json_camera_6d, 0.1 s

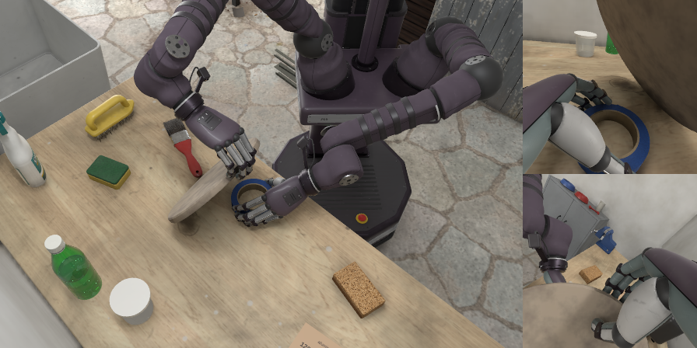R -51 -21 980, 26 71 66, 79 24 -57, 28, tips 15 17 139, 21 61 141, 5 60 141, -13 66 136, -27 57 121. L -19 54 1162, -59 9 81, 63 -57 52, 108, tips 15 17 140, 21 -104 141, 4 -107 140, -13 -104 136, -28 -107 120. Camera 994, 0 -59 -81
{"right": {"position": [-0.051, -0.021, 0.980], "rotation": [0.564, -0.662, 0.494, 0.785, 0.244, -0.569], "gripper": 0.028, "thumb": [0.015, 0.017, 0.139], "index": [0.021, 0.061, 0.141], "middle": [0.005, 0.060, 0.141], "ring": [-0.013, 0.066, 0.136], "little": [-0.027, 0.057, 0.121]}, "left": {"position": [-0.019, 0.054, 1.162], "rotation": [-0.510, -0.814, -0.278, 0.630, -0.573, 0.524], "gripper": 0.108, "thumb": [0.015, 0.017, 0.140], "index": [0.021, -0.104, 0.141], "middle": [0.004, -0.107, 0.140], "ring": [-0.013, -0.104, 0.136], "little": [-0.028, -0.107, 0.120]}}

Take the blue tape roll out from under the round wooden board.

{"right": {"position": [-0.050, -0.020, 0.980], "rotation": [0.561, -0.664, 0.494, 0.782, 0.229, -0.580], "gripper": 0.014, "thumb": [0.015, 0.027, 0.138], "index": [0.020, 0.050, 0.137], "middle": [0.005, 0.054, 0.138], "ring": [-0.012, 0.065, 0.136], "little": [-0.027, 0.057, 0.121]}, "left": {"position": [-0.019, 0.054, 1.162], "rotation": [-0.510, -0.814, -0.278, 0.630, -0.573, 0.524], "gripper": 0.086, "thumb": [0.015, -0.018, 0.145], "index": [0.020, -0.085, 0.143], "middle": [0.004, -0.095, 0.141], "ring": [-0.013, -0.101, 0.136], "little": [-0.027, -0.107, 0.120]}}
